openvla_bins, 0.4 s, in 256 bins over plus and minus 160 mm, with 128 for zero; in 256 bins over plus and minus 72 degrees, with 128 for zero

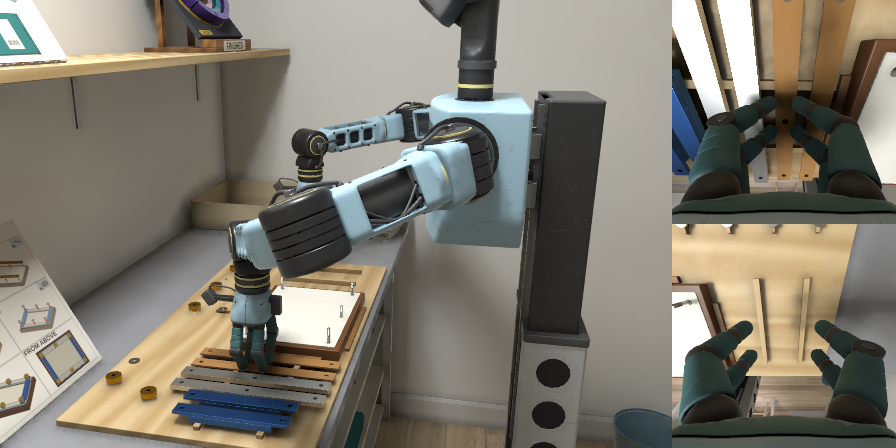R -61 24 1534, 0 96 28, 21 -28 94, 64, tips 19 -40 131, 19 40 131, -19 40 131, -19 -40 131. L -140 237 1103, 0 96 28, 21 -28 94, 14, tips 19 16 131, 19 -15 131, -19 -15 131, -19 15 131. Base. Camera 1403, 0 -96 -29

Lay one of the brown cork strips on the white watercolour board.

128 128 128 128 128 128 146 128 128 128 128 128 128 128 128 128 128 128 128 128 131 129 128 128 128 11 128 123 128 128 133 128 128 133 128 128 124 128 128 128 128
